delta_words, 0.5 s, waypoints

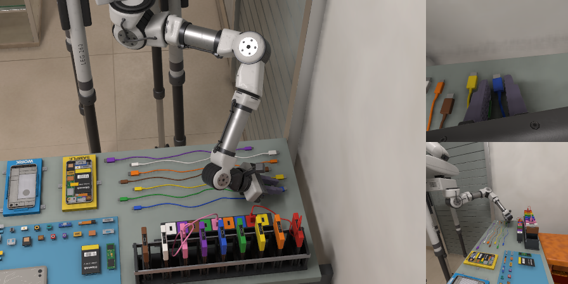R 227 1594 1158, 81 54 25, 29 1 -96, 23. Base. Camera 1624, 2 77 64, 100 -3 0

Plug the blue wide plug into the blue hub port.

R right 9 down 18 away 3 tipaway 0 B500500500
